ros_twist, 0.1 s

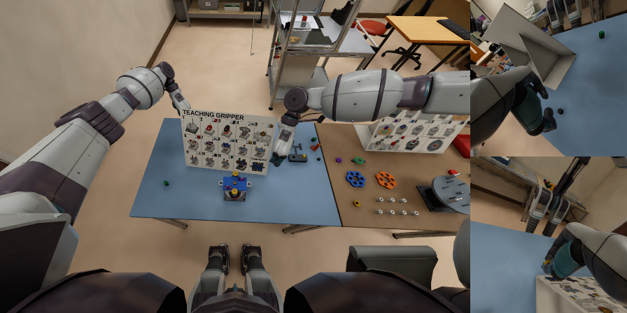R 419 -183 150, -8 1 -100, -87 49 8, 0, tips 20 44 152, 24 70 154, 9 56 79. L 727 276 70, -1 -1 -100, 68 73 -1, 14, tips 24 -34 133, 26 -81 135, 9 -55 93. Base. Head 0 60. Camera 99 0 748, 50 0 -87, 0 -100 0

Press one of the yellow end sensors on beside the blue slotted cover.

right_twist: {linear: {x: -0.139, y: 0.189, z: 0.048}, angular: {x: 0.01, y: -0.02, z: 0.27}}
right_gripper: {position: 0.000}
right_thumb: {thumb_x: 0.000, thumb_y: 0.000, thumb_z: 0.000}
right_index: {index_x: 0.000, index_y: 0.000, index_z: 0.000}
right_middle: {middle_x: 0.000, middle_y: 0.000, middle_z: 0.000}
left_twist: {linear: {x: 0.000, y: 0.000, z: 0.000}, angular: {x: 0.00, y: 0.00, z: 0.00}}
left_gripper: {position: 0.013}
left_thumb: {thumb_x: 0.000, thumb_y: 0.000, thumb_z: 0.000}
left_index: {index_x: 0.000, index_y: 0.000, index_z: 0.000}
left_middle: {middle_x: 0.000, middle_y: 0.000, middle_z: 0.000}
cmd_vel: {linear: {x: 0.000, y: 0.000}, angular: {z: 0.00}}
head: {pan: 0.00, tilt: 0.00}
